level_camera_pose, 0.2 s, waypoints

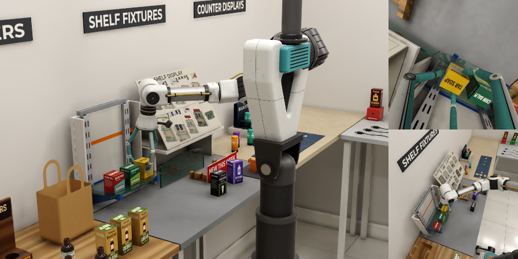R -199 714 2095, -11 99 6, -53 -1 -85, 53, tips 0 -29 199, 29 17 199, -30 18 199. Base. Camera 837, 0 27 96, 100 1 0
R450678774489599506447499415053t500500500i500500500m500500500 B500500500

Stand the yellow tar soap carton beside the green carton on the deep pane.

R450678774489599506446499416054t500499500i500501500m499501500
